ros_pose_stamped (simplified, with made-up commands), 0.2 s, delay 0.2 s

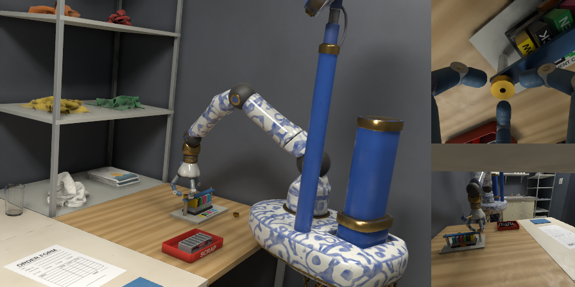R 574 137 94, 0 1 -100, -70 -71 0, 40, tips 0 -28 132, 24 14 132, -24 15 132. Base. Camera -920 1199 687, 77 -61 -19, -60 -79 10
pose: {position: {x: 0.5743, y: 0.1371, z: 0.0943}, orientation: {x: -0.926, y: 0.378, z: 0.002, w: 0.002}}
gripper: {position: 0.0398}
thumb: {thumb_x: 0.0000, thumb_y: -0.0280, thumb_z: 0.1322}
index: {index_x: 0.0237, index_y: 0.0142, index_z: 0.1321}
middle: {middle_x: -0.0240, middle_y: 0.0147, middle_z: 0.1323}
base: {forward: 0.0000, left: 0.0000, turn_left: 0.000}

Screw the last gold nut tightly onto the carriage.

pose: {position: {x: 0.5684, y: 0.1161, z: 0.1339}, orientation: {x: -0.962, y: 0.274, z: 0.001, w: 0.002}}
gripper: {position: 0.0401}
thumb: {thumb_x: 0.0000, thumb_y: -0.0285, thumb_z: 0.1322}
index: {index_x: 0.0245, index_y: 0.0146, index_z: 0.1321}
middle: {middle_x: -0.0239, middle_y: 0.0147, middle_z: 0.1322}
